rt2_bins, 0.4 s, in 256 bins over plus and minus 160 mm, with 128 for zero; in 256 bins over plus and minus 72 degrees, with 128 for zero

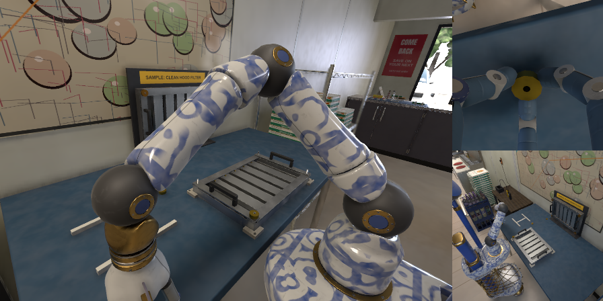R 298 371 892, -1 0 -100, 69 73 0, 22, tips 0 -20 146, 16 10 146, -16 9 146. Base. Camera 73 455 1301, 59 -70 -39, -74 -66 7

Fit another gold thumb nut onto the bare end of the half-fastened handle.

0 128 128 132 128 128 129 242 128 128 128 128 128 128 128 128 128 128 128 128
